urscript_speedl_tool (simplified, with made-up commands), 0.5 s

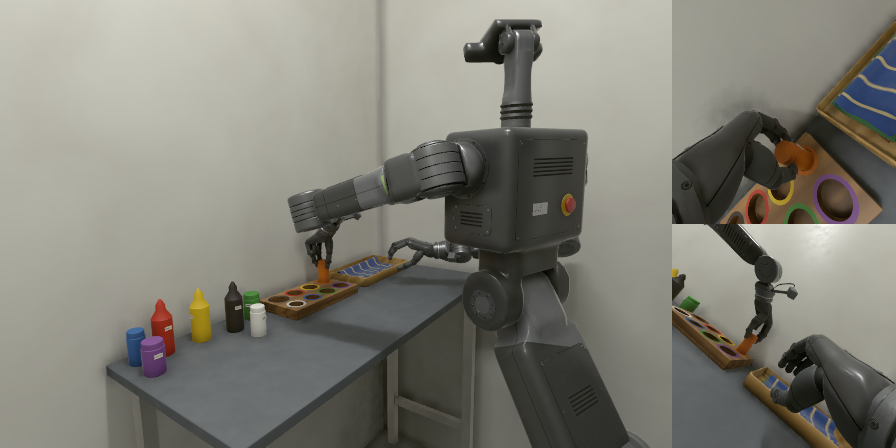R 199 356 1389, -75 64 18, -62 -77 14, 31, tips 15 24 124, 21 70 125, 4 70 125, -12 71 122, -28 73 109. L -55 353 1374, 0 100 0, 61 0 -80, 31, tips 15 -22 124, 24 -70 125, 5 -68 125, -10 -43 56, -22 -42 51. Base. Camera 448, 0 16 99, 100 3 0

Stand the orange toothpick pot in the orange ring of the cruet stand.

right: speedl(in_tool([0.000, 0.000, 0.000, 0.00, 0.00, 0.00]), a=5)
right: rq_move(172)
right: set_thumb([0.000, 0.000, 0.000])
right: set_index([0.000, 0.000, 0.000])
right: set_middle([0.000, 0.000, 0.000])
right: set_ring([0.000, 0.000, 0.000])
right: set_little([0.000, 0.000, 0.000])
left: speedl(in_tool([0.000, -0.001, 0.022, 0.00, 0.00, 0.00]), a=5)
left: rq_move(211)
left: set_thumb([0.000, 0.000, 0.000])
left: set_index([0.000, 0.000, 0.000])
left: set_middle([0.000, 0.000, 0.000])
left: set_ring([0.000, 0.000, 0.000])
left: set_little([0.000, 0.000, 0.000])
set_base([0.000, 0.000, 0.000])
